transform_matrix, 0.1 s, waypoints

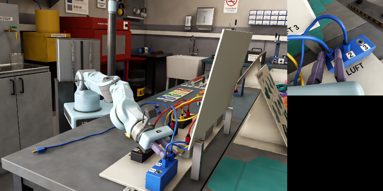R 959 -3 67, 90 26 -35, 27 -96 -1, 21. Camera 1506 -349 393, -87 43 -24, 43 90 4
matrix: 0.343 0.272 0.899 0.959 0.090 -0.962 0.257 -0.003 0.935 -0.008 -0.355 0.067; gripper: 0.021

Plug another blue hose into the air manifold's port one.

matrix: 0.340 0.272 0.900 0.935 0.089 -0.962 0.257 -0.018 0.936 -0.008 -0.351 0.111
